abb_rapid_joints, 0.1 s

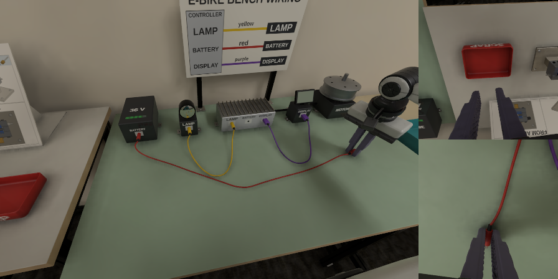R joints 91 86 -98 90 78 -81 82, 404 -600 16, 5 -21 -98, 97 24 0, 11. L joints 123 80 -90 112 95 -97 33, 439 401 258, 42 0 -91, 0 100 0, 26. Torso joints 323. Base. Head -16 44. Camera 149 -23 456, 69 -20 -69, -28 -96 0
T_ROB_R: MoveAbsJ [91.0,85.9,-98.1,90.3,77.6,-80.9,82.3], vmax, fine, tool0;
T_ROB_R: g_MoveTo 10.7;
T_ROB_L: MoveAbsJ [123.0,80.3,-89.6,112.4,94.6,-97.3,32.6], vmax, fine, tool0;
T_ROB_L: g_MoveTo 26.2;
Set_torso [322.9];
Set_base [0.0,0.0,0.0];
Set_head [-16.0,43.9];

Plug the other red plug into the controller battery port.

T_ROB_R: MoveAbsJ [92.0,85.8,-96.9,90.4,77.8,-83.1,82.1], vmax, fine, tool0;
T_ROB_R: g_MoveTo 0.0;
T_ROB_L: MoveAbsJ [123.0,80.4,-89.6,112.4,94.6,-97.3,32.6], vmax, fine, tool0;
Set_head [-16.1,43.9];
